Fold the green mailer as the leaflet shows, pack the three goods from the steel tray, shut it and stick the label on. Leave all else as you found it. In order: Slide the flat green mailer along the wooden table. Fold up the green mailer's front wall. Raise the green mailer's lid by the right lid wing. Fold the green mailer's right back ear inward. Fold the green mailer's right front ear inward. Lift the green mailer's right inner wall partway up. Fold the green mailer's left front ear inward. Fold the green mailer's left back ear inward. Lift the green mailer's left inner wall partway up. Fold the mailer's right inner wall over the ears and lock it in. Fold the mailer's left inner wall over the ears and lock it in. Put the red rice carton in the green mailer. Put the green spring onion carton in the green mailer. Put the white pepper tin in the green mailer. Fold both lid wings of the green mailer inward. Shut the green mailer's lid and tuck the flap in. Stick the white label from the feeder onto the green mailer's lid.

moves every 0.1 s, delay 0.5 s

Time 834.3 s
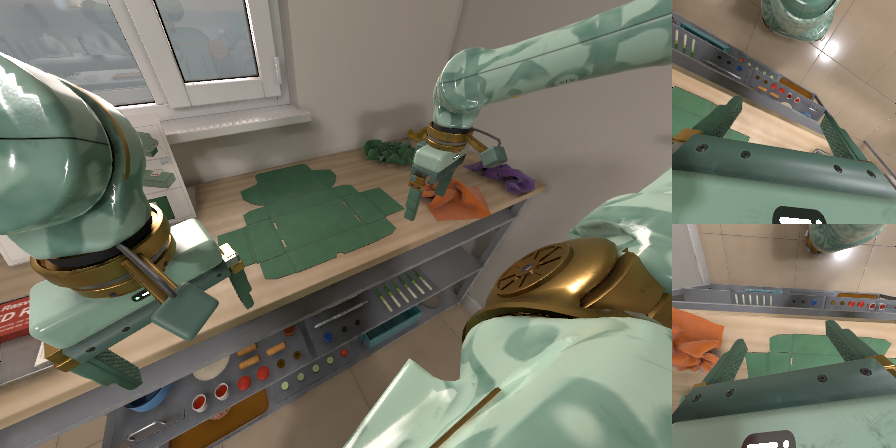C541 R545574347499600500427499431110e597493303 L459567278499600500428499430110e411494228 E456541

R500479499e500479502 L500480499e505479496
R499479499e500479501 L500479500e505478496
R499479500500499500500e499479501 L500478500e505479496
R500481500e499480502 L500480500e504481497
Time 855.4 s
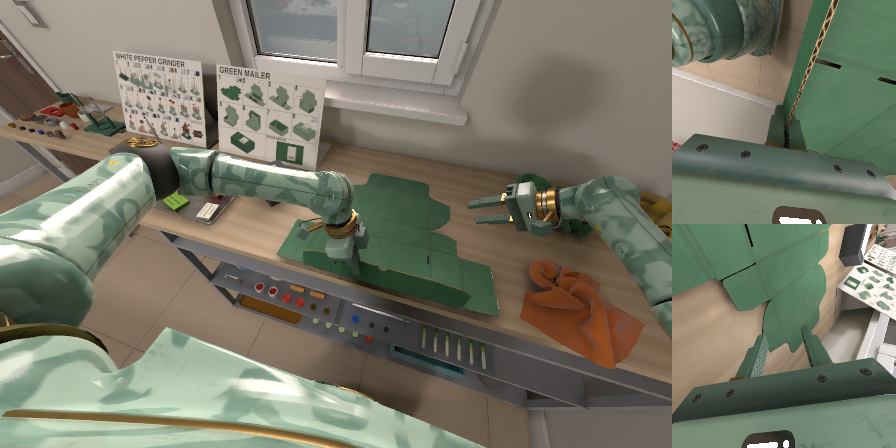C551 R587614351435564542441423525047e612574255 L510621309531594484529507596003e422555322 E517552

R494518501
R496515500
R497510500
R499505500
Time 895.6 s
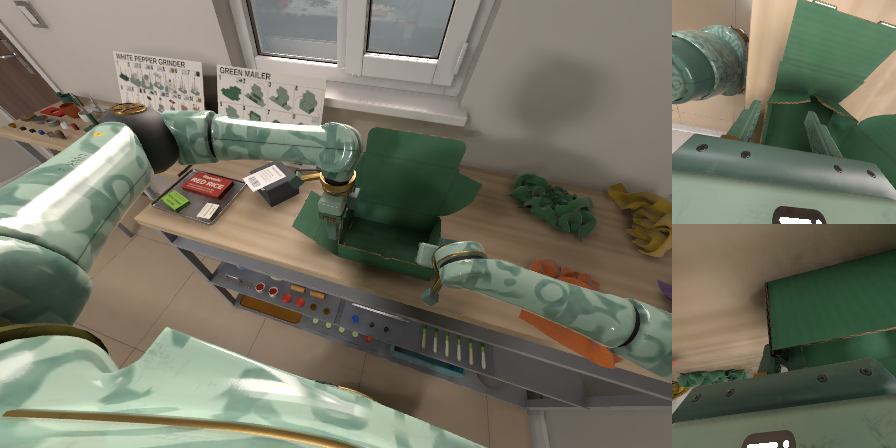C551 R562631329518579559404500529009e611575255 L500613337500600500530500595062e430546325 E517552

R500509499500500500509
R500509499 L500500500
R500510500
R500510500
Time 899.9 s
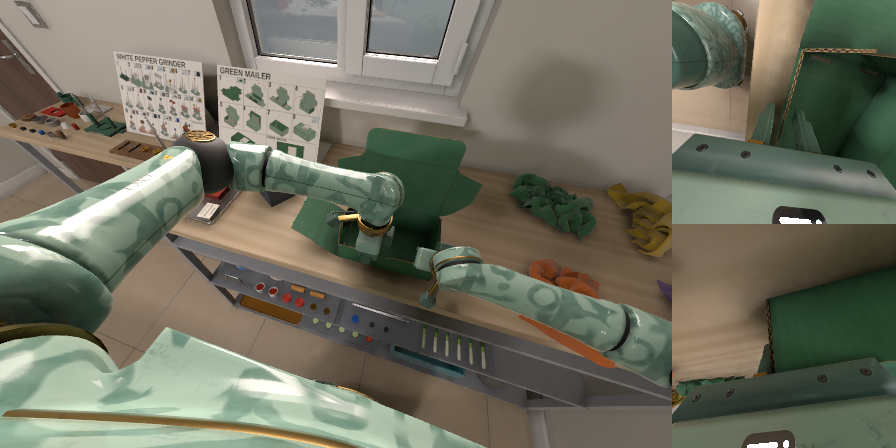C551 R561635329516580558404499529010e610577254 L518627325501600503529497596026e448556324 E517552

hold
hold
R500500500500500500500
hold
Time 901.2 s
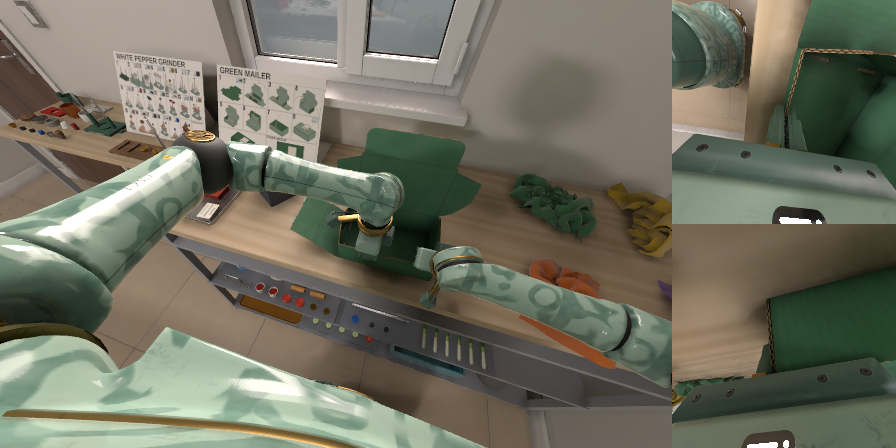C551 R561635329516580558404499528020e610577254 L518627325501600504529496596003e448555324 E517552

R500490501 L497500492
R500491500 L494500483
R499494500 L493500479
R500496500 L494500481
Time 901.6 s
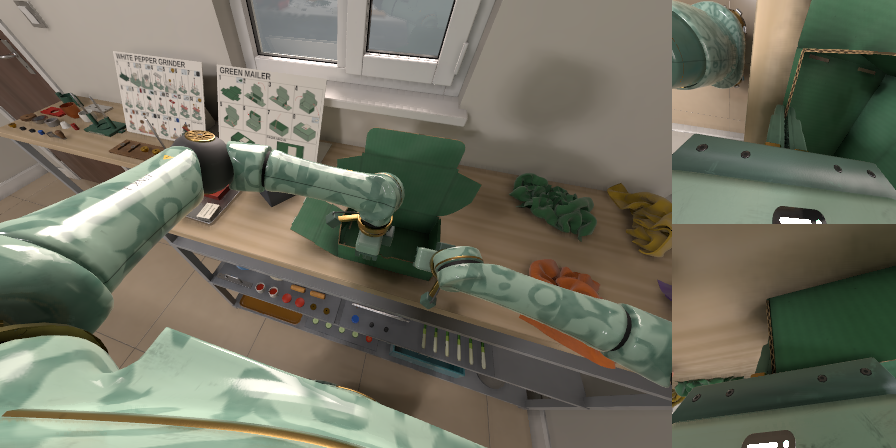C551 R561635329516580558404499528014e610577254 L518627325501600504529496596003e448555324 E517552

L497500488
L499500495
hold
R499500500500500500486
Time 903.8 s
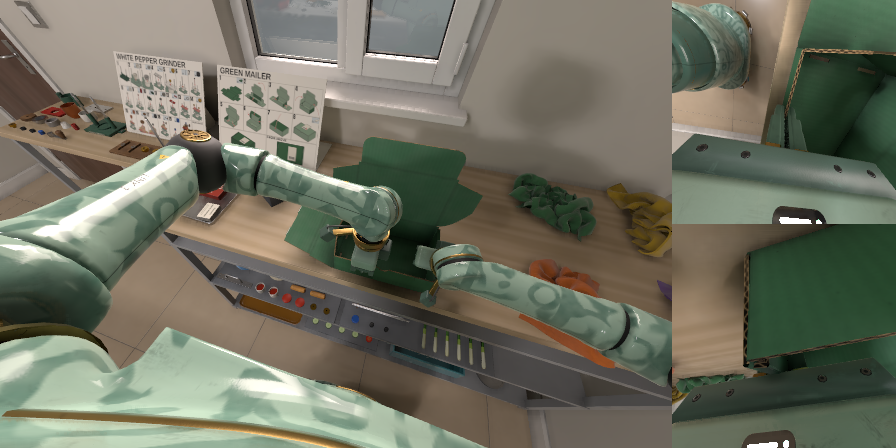C551 R561634329517580558404500529010e610577255 L516627317501600504529496596003e446555324 E517552

hold
hold
hold
hold
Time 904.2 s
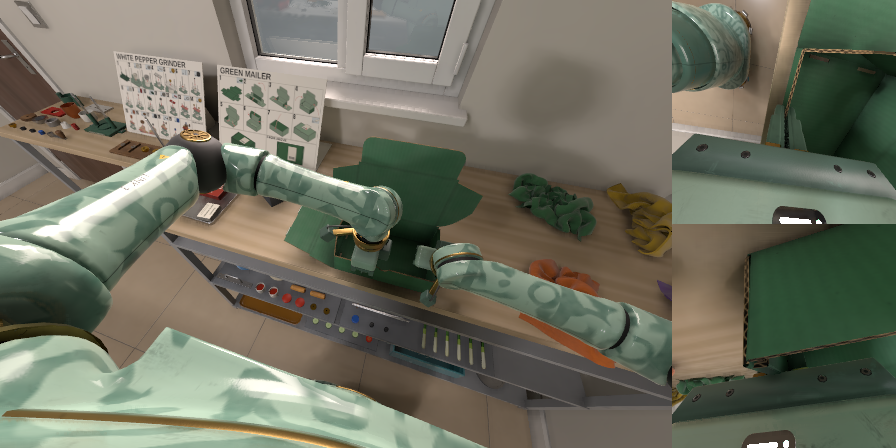C551 R561634329517580557404500529010e610577255 L516627317501600504529496596003e446555324 E517552

hold
R501507501503500498490 L500500500499500500521
R501504501 L500498500
L499490501
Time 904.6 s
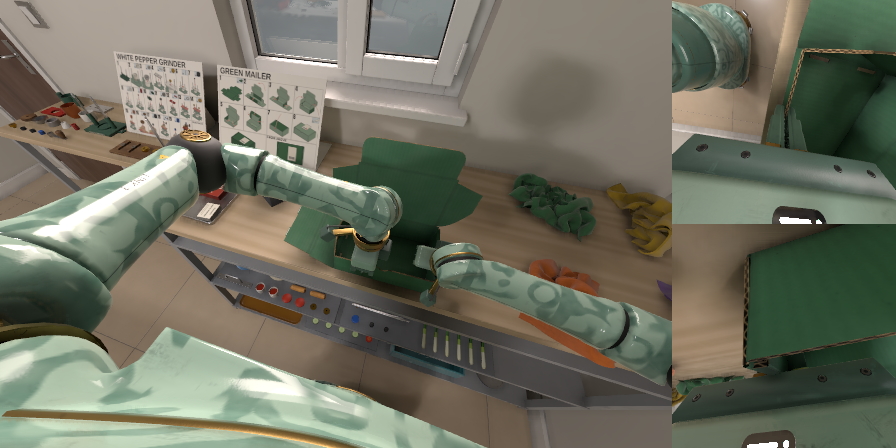C551 R561634329517581557404500529010e610577255 L516627317501600504529496596003e446555324 E517552

L496480501
L486471503500496498500
R501504501 L474469507500492494496
L458480510501486490500
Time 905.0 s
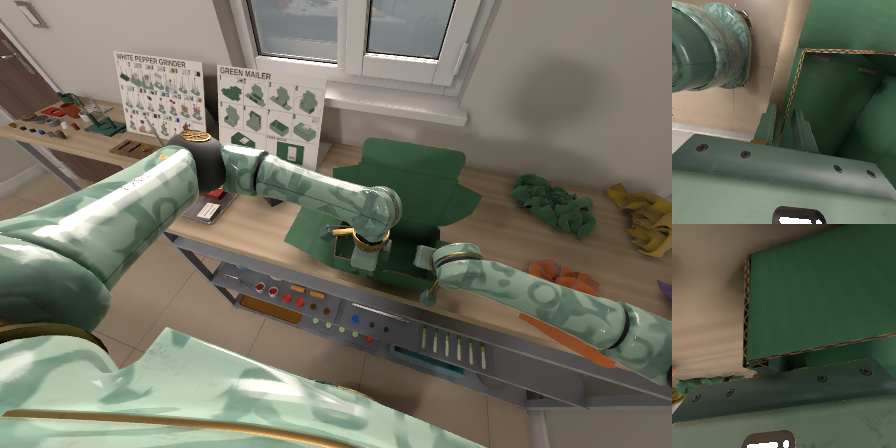C551 R561634329517581557404500529009e610577255 L516627316501600503529496596024e446555324 E517552

L446493512501481487494
L443501512501478485500
L447505512502476484497
R501504501503501499500 L459510508502474482500
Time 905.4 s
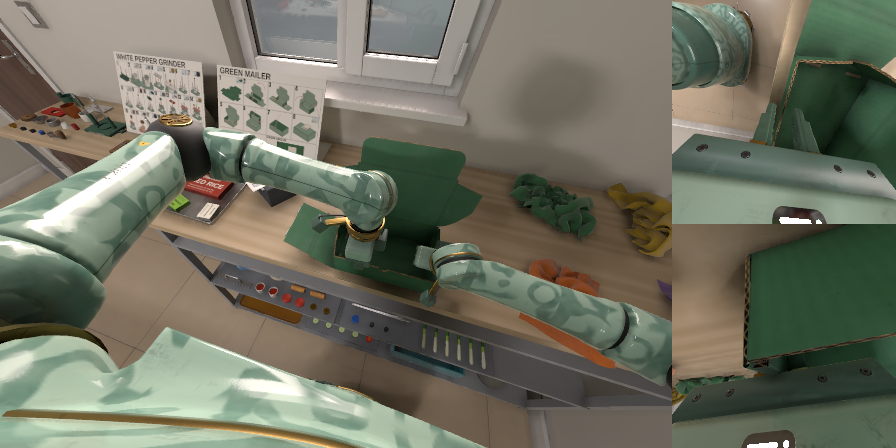C551 R561634329517581557404500528009e609577255 L511618317504600504525496597024e441550325 E517552

L473514505502473481497
L482516503502472480500
L487518502503471480500
L488519501503471480500
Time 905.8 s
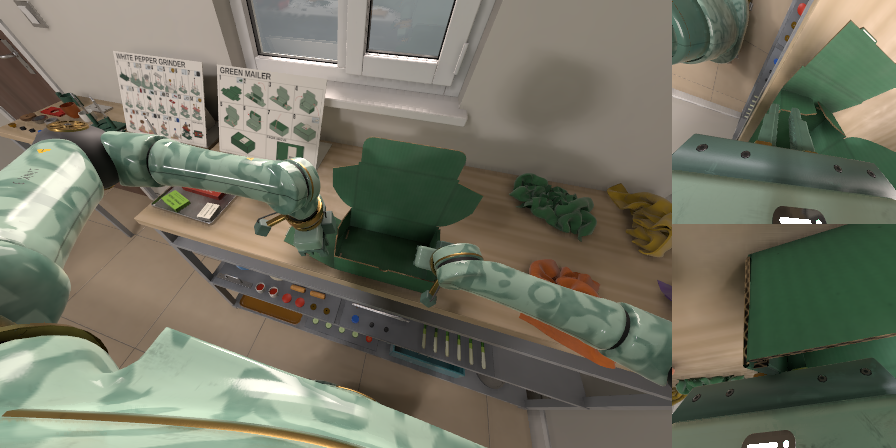C551 R561634329517581557404500528009e610577254 L486615323525596511489491599013e402550314 E517552

L489518501502472479497
L488518501502472479500
L487518501503472480495
L486518501503472480500
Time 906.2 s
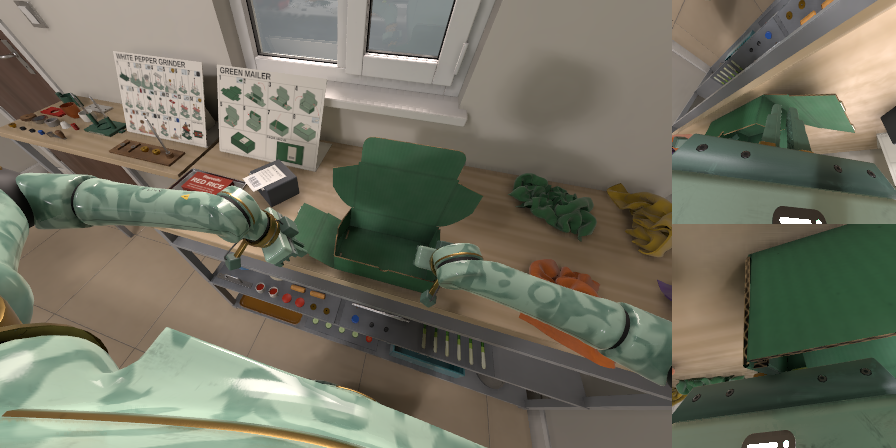C551 R561634329517581557404500529009e610577254 L477621324541587527452496588010e387554302 E517552

L487517502502473480500
L492514509502477484500e505521491
L498510517502483488500
L505505526501491493500
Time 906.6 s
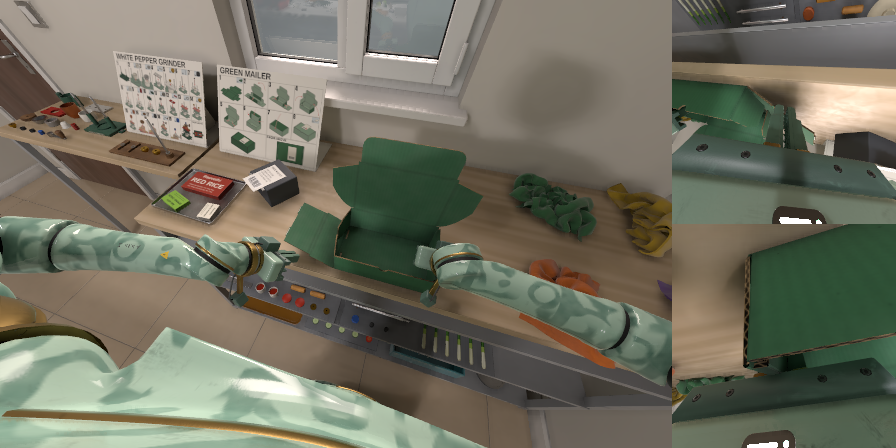C551 R561634329517581557404500529009e610577254 L472629324549572549421512560000e380560290 E517552

L509499527500497496500
L515484517498500492500
L521472504494501485500
L523467497490502480500
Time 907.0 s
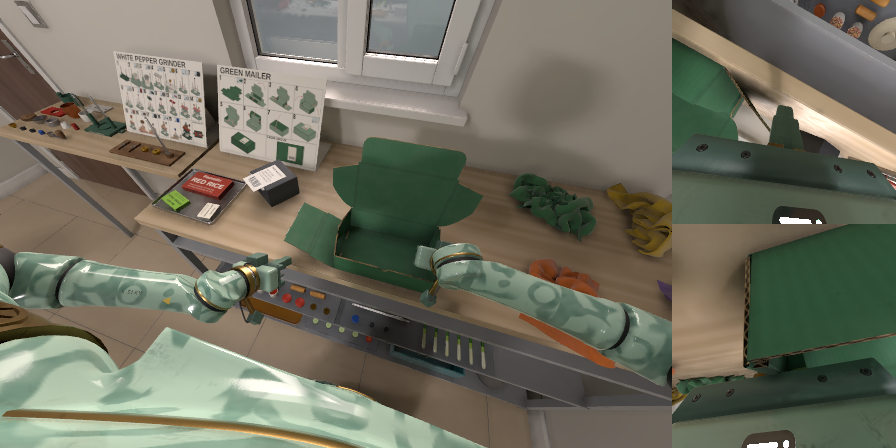C551 R561634329517580557404500529009e610577255 L468635327544557569411533530000e379569283 E517552

L525467495487504478510
L528471498487505483509
L530476503488504490523
L532483512489502498500e520496530
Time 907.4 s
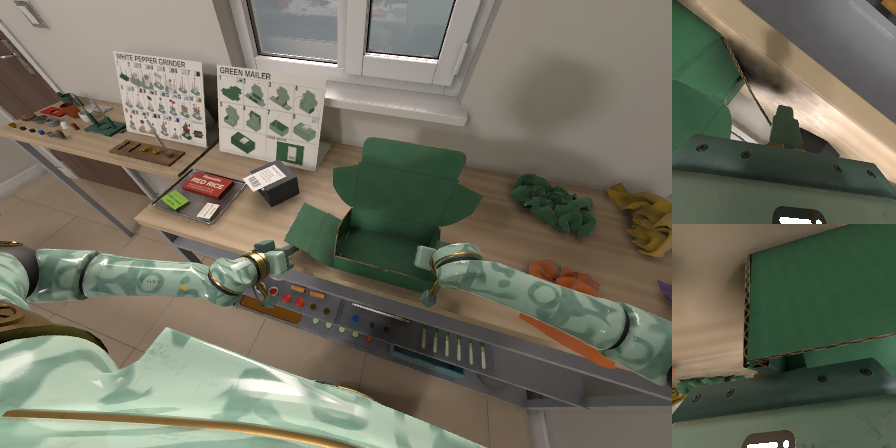C551 R561634329517581557404500529009e610577254 L472632335548553570414544525000e382572285 E517552

L532491517491499506533
L532498516493495513500
L532504510495492516509
L530513503497491513500
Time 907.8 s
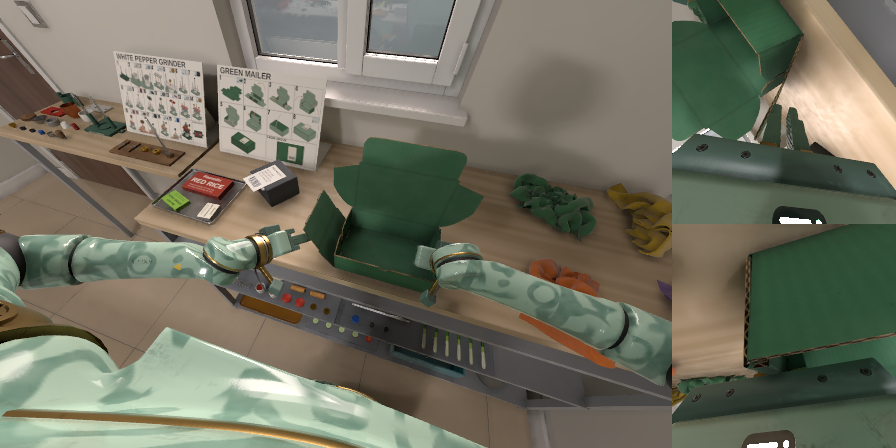C551 R562634329518581557404500529009e610577255 L484619334565550557431570518009e382568287 E517552

L526523499498491509500
L516529501500497512500e535515509
L506528506503505518500
L500523510506511524500
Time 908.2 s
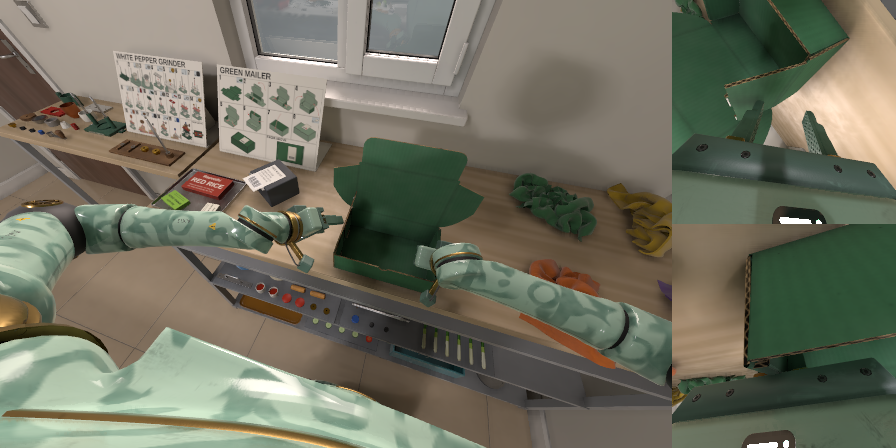C551 R562634329518581556405500530009e610577254 L498615341556563553423563506064e394569301 E517552

L498517510508515528495
L497512509508515529500
L497511509507513527485e525493512
L497508507504507520500
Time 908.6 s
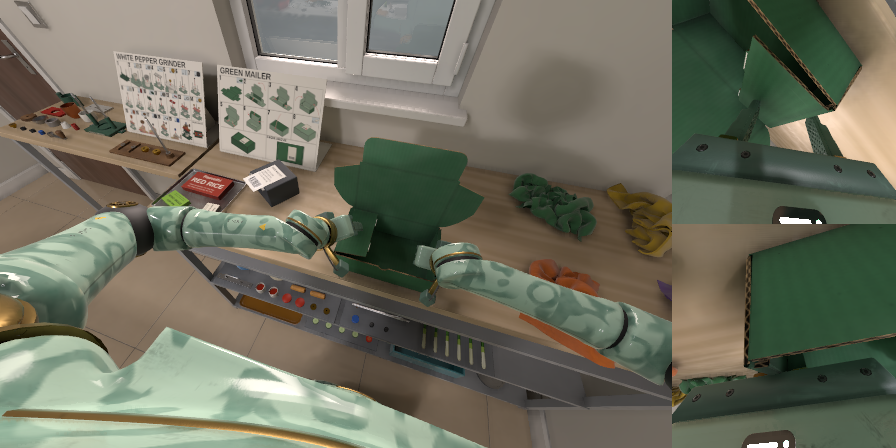C551 R562634329518581556405500530009e609578255 L507625342540572556412548501064e412577308 E517552

L497503504503502512497
L498501502502500506500
L499501501501500503460
L499501501500500501460
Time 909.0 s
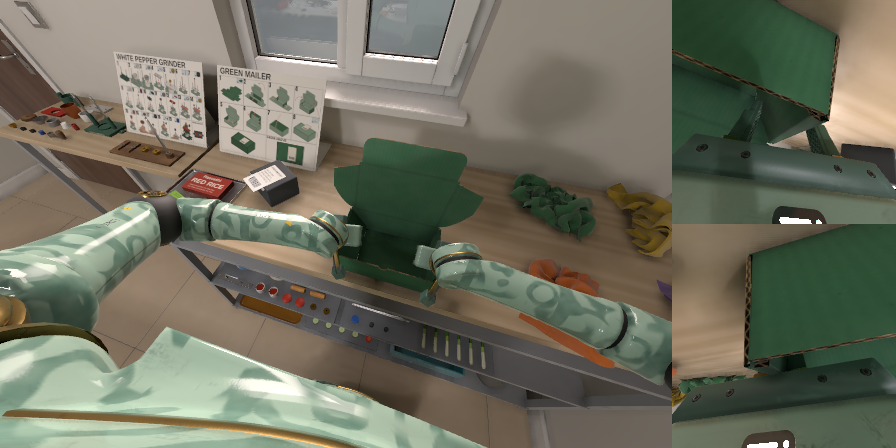C551 R562634329518581557405500530009e609578255 L506632345522579558403509524047e422576313 E517552

L497502502500499501490
L497503502500498503490
L498502502500498503490
L498502502500499503490
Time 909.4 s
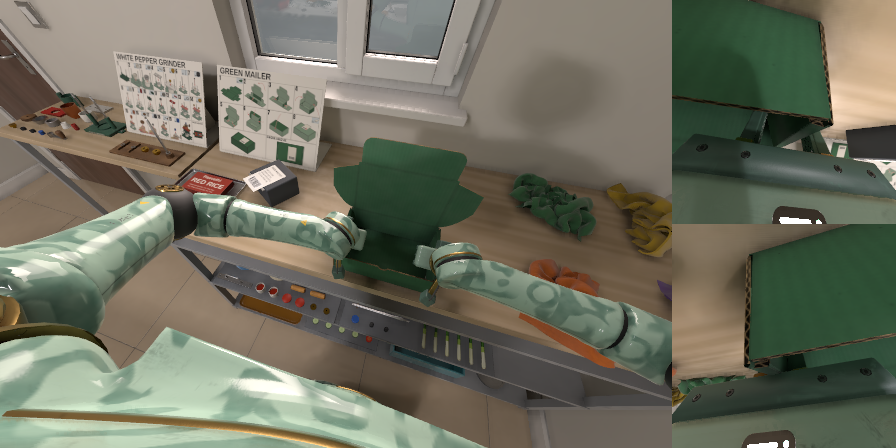C551 R561634329517580557404500529009e609577255 L506633347512579560405493529030e428575315 E517552

L499503501500498503491
L499502501499498499492
L499501501498498496492
L500500501498498498494
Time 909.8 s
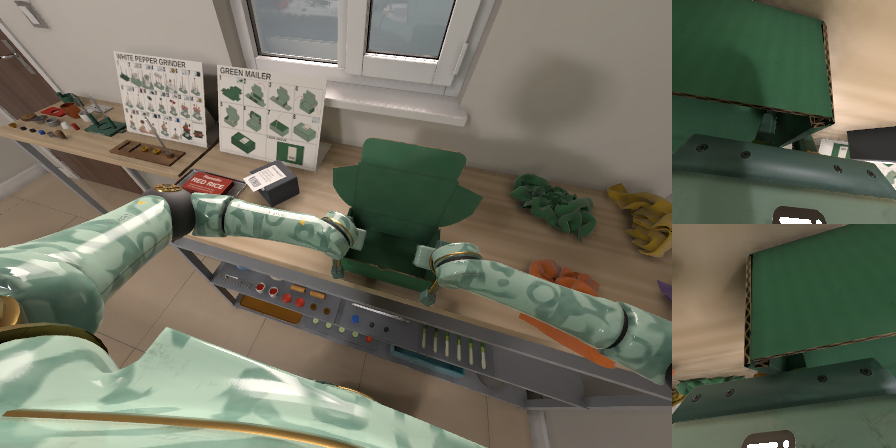C551 R561634329517581557404500529009e609577255 L505633347514579560405494530019e428574315 E517552

L501500501499498500495
L501500500500499500495
hold
hold
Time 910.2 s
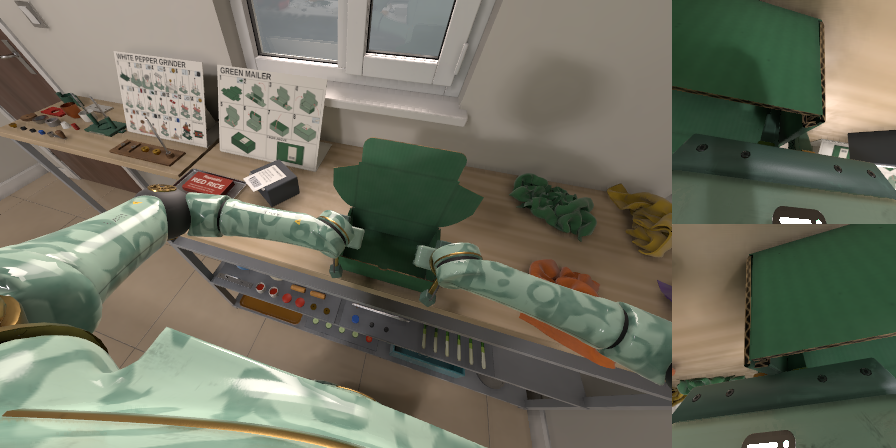C551 R562634329517581556404500529009e610577255 L505632347518579559405499530009e426574315 E517552

L501501500499499500509
L501505500
L501510500
L501512500500499500509
L500512500
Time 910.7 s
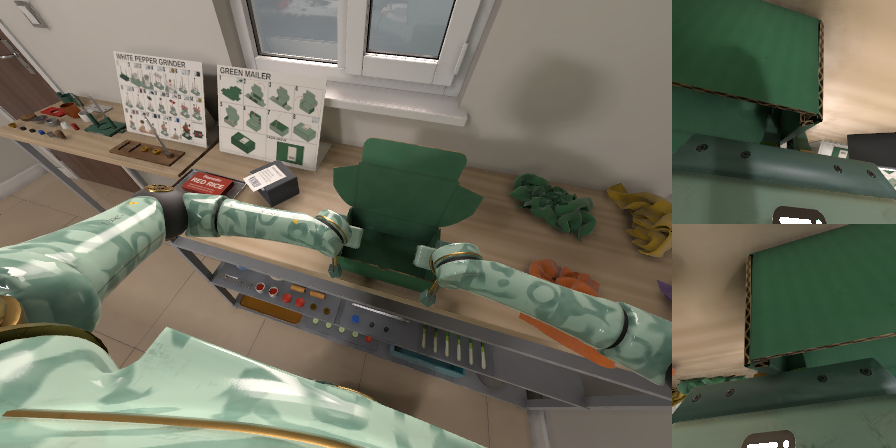C551 R561634329517581556404500529009e610577255 L505633347518579559404500530009e425574315 E517552

L500510500
L500511500
L500511501
hold
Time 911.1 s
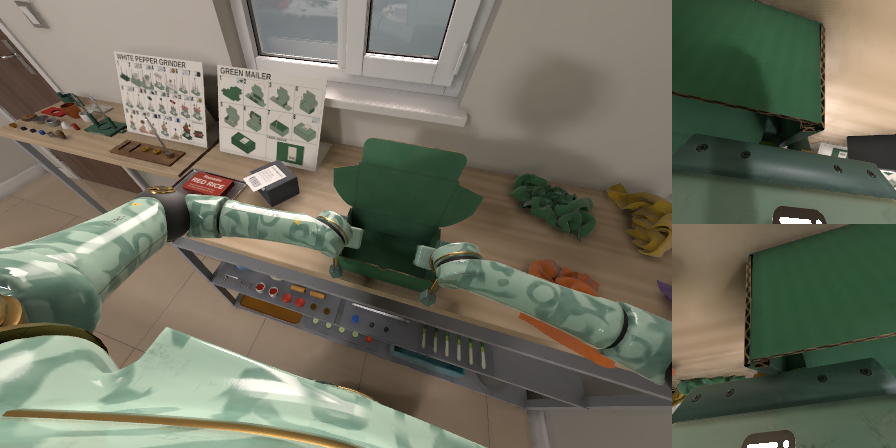C551 R562634329517581556404500529009e610577255 L505634347518579558404500529010e425575315 E517552

hold
hold
hold
hold
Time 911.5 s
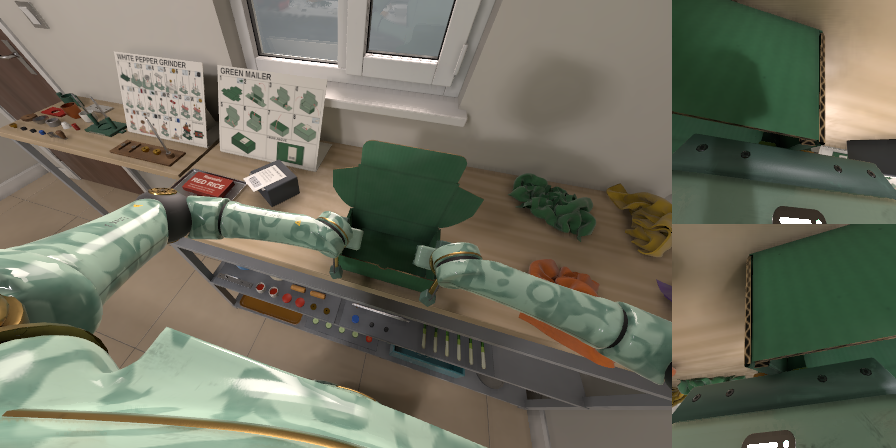C551 R562634329517581556404500530009e610577255 L505636347517581557404500529010e426575314 E517552

L501511501
hold
L501510501
hold
hold
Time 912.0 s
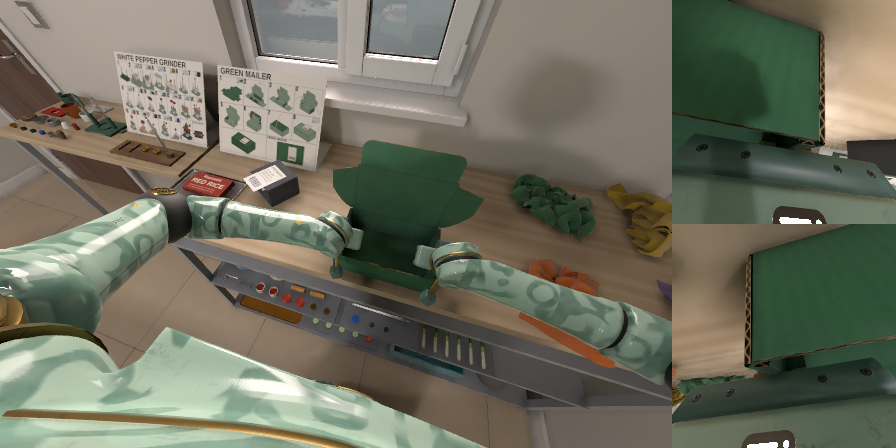C551 R562634329517581556404500530009e610577255 L505636347517581557404500529010e426575315 E517552

R501501501500500500500 L501501501500500500500
hold
hold
hold
hold
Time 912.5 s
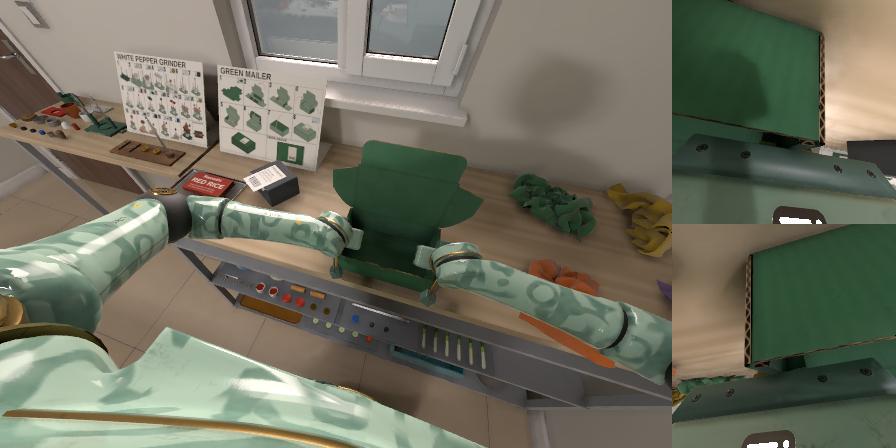C551 R562634329518581556404500530009e610577255 L505636347517581556404500529010e426575315 E517552

R500500500500500500500 L500500500500500500500
hold
hold
hold
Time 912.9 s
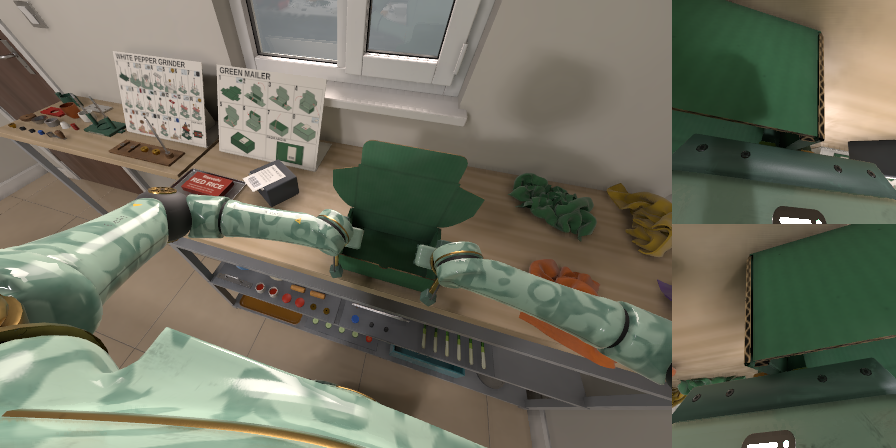C551 R562634329517581556404500530009e610577255 L505635347517581556404500529010e426575314 E517552

R500500500500500500519 L500500500501500500518
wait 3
R500500500 L500500499
R499494498503500499500 L499497498503499499500
R498486496504500498500 L498492497
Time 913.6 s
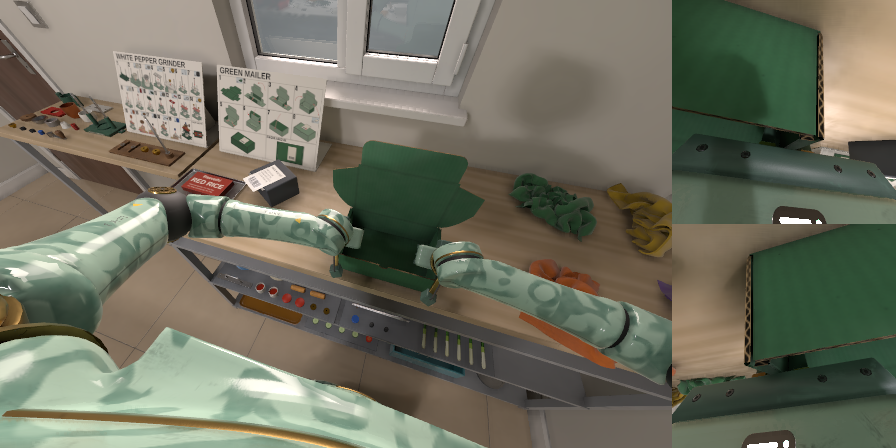C551 R562634329517581556404500530026e610577254 L505635347517581555404500529018e425575314 E517552

R496472493 L497476494502499499500
R497459490500500500500 L496460491501500500503
R506456485498499502500e518479495 L494456490499505502500e489478508
R517461480496499505500e526473486 L491459491496511504507
R531473474493499507500 L487471494494519507500
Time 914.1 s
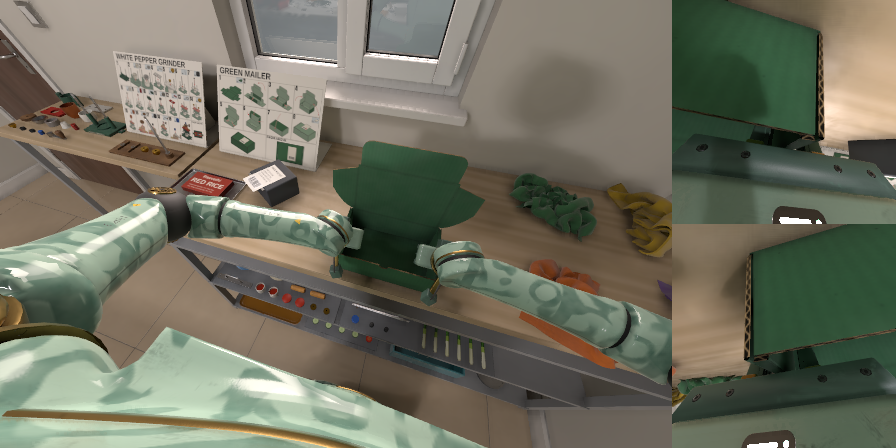C551 R561633329517580557404500529028e610577254 L505635346517580557404500529028e425575314 E517552

R542485470490498509500 L484484496492526509507
R546489469489498511500 L482490497491529509500
R547489468489498511500 L482490497490529509506
R548489468489498511500 L481490497490529510500
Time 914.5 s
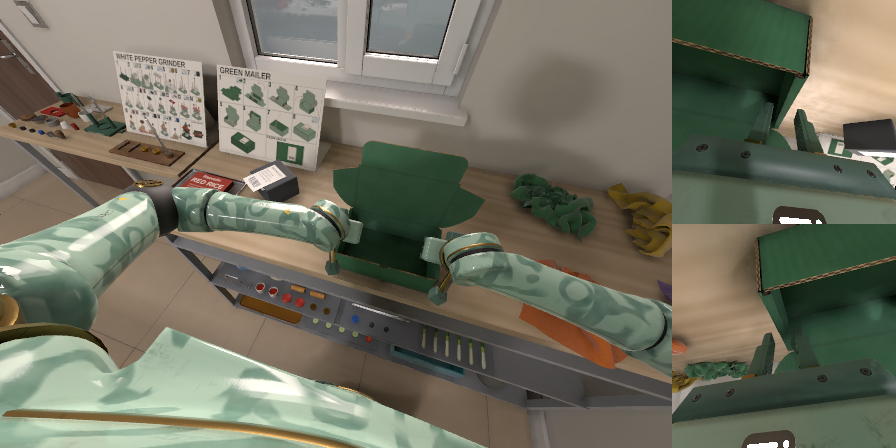C551 R562618324517580558404499529028e614572253 L503621343519580557405500531031e422570316 E517552

R548489468488499511500 L480490497490530510506
R545489470489499511500 L481491498491528509500
R541490473491498510503 L482491498492525508503
R533492478493499507500 L486493498493520507500
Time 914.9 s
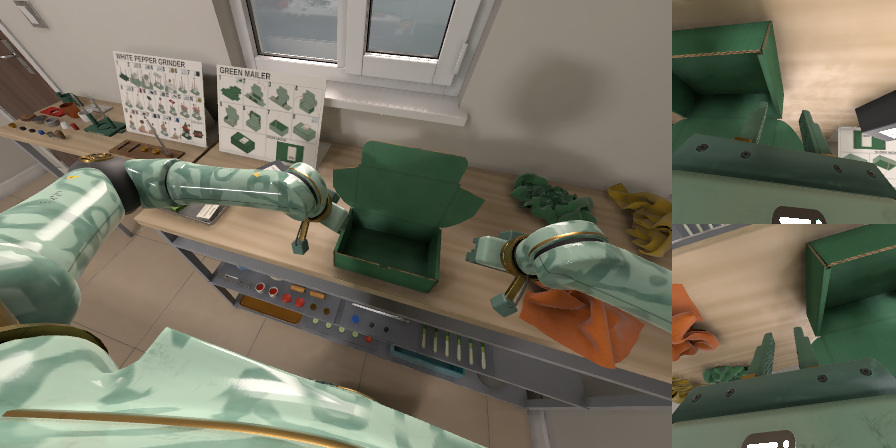C551 R578610312505588547404491527028e628560236 L497612341526588540422495562045e410559316 E517552

R523494485494500505500 L491495498495514505500
R511497492 L495498499498507503500
R503499497499500501500 L498499500499502501500
hold
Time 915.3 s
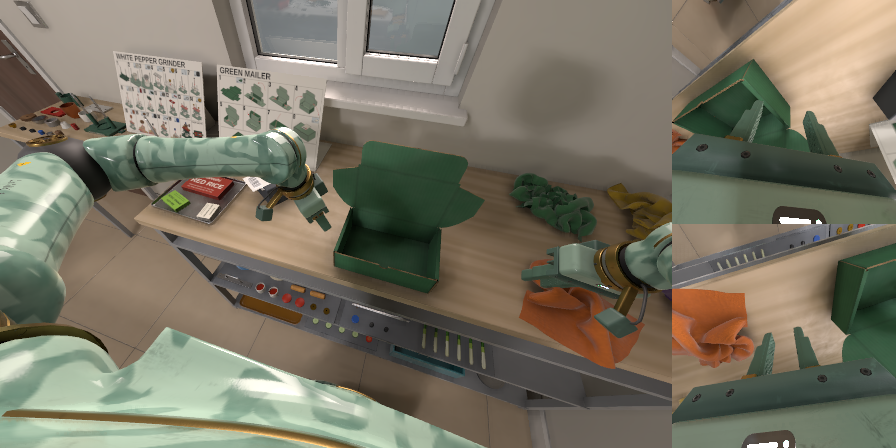C551 R598605299489594532406480527028e635548215 L488608339525596516456497590057e404552315 E517552

hold
hold
B503507500
R500500500 B509520500
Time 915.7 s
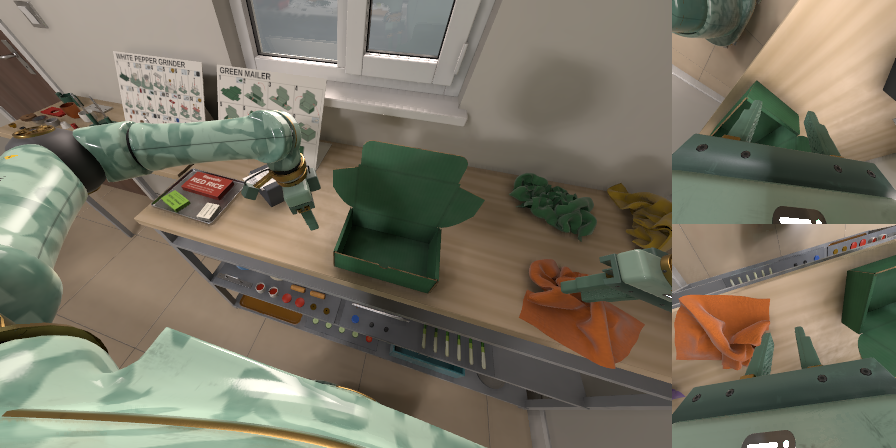C551 R608603292481595523407475528031e635544208 L484606339520598503477501597060e404549315 E517552

L497501502 B516533500
B520541501
B520544501
B519540501
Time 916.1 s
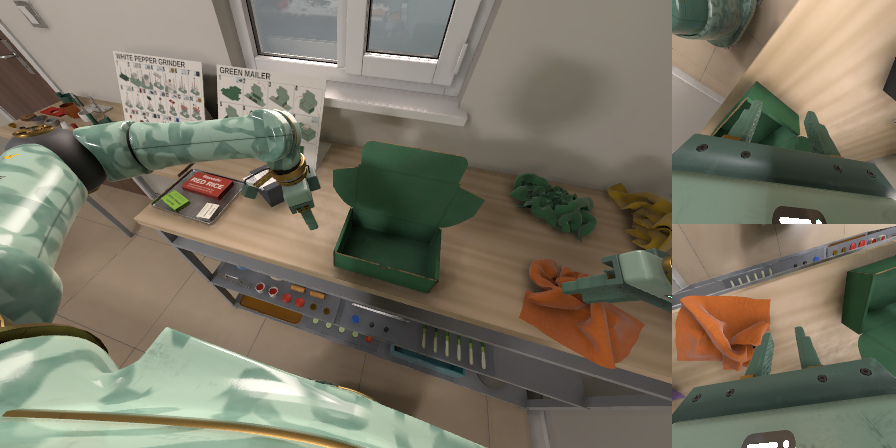C551 R608603292481595524408474528031e634544209 L484605339520598503477502597060e403549316 E517552

B515531500
B508518500
hold
hold
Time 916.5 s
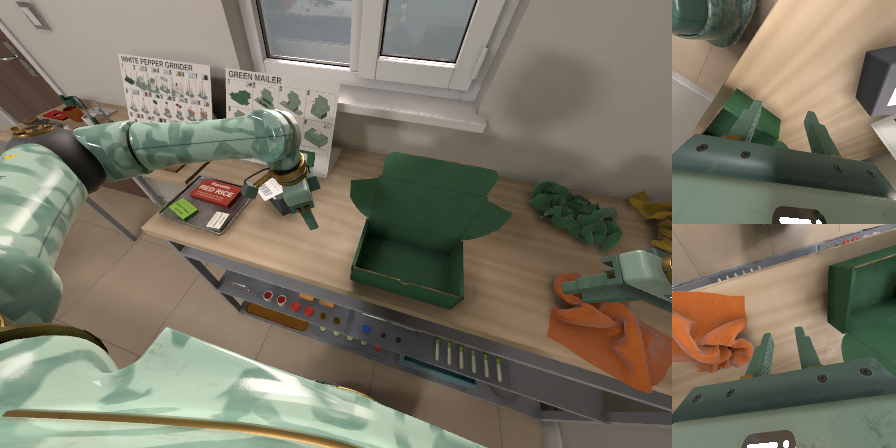C551 R608603292481595523407475528031e638544205 L484606339520598503477502597060e407549313 E517552

hold
hold
hold
hold
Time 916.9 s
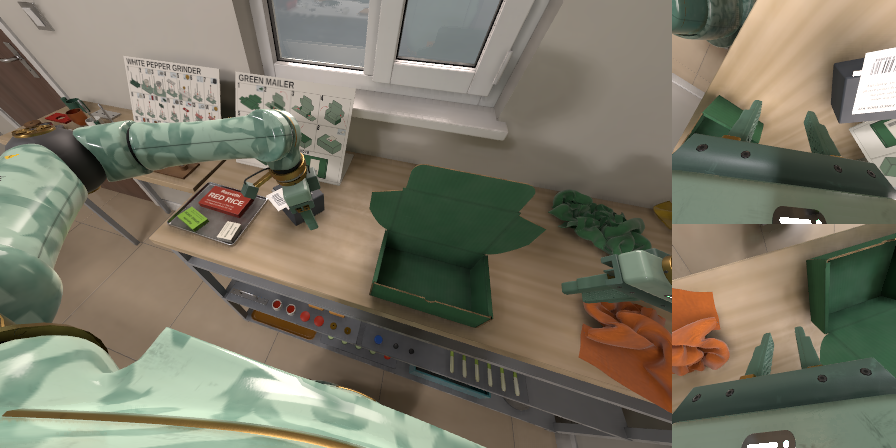C552 R609603291481595523407475528031e636544207 L484606339520598503477502597060e405549315 E517552

hold
hold
hold
L498500501500500500503
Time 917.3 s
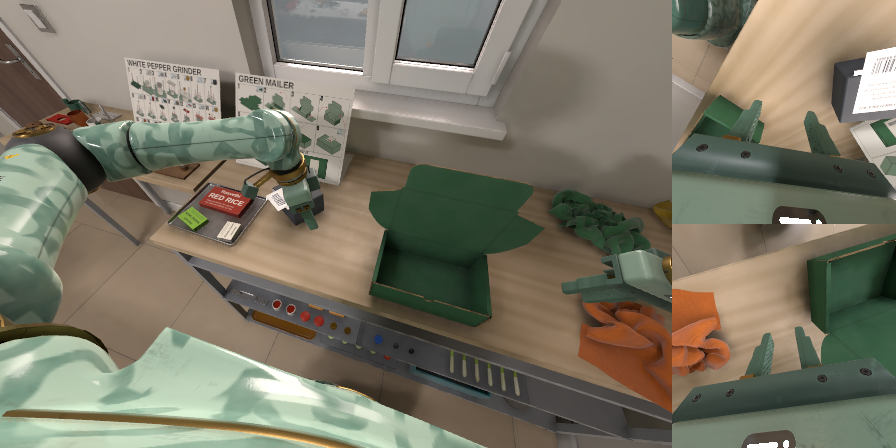C551 R608603292481595523407475528031e635544208 L484606339520598503477502597060e404549315 E517552

L492500504500502501500
L482501510500505502504
L469502518501508503500
L458503525501510503507
